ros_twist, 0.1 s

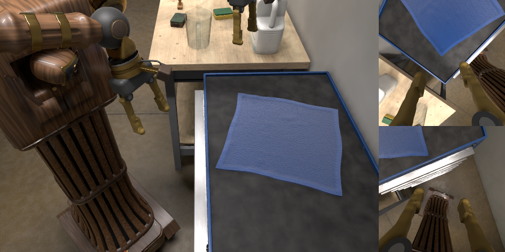R 412 97 1161, 27 8 -96, 14 -99 -4, 68. L 381 469 1203, 13 3 -99, 15 -99 -1, 68. Camera 804 -141 1613, -50 45 -74, 70 72 -3

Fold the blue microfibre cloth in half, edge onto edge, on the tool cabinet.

right_twist: {linear: {x: 0.089, y: 0.110, z: -0.013}, angular: {x: 0.13, y: -0.53, z: 0.23}}
right_gripper: {position: 0.060}
left_twist: {linear: {x: 0.018, y: 0.005, z: -0.043}, angular: {x: 0.11, y: -0.21, z: 0.27}}
left_gripper: {position: 0.060}
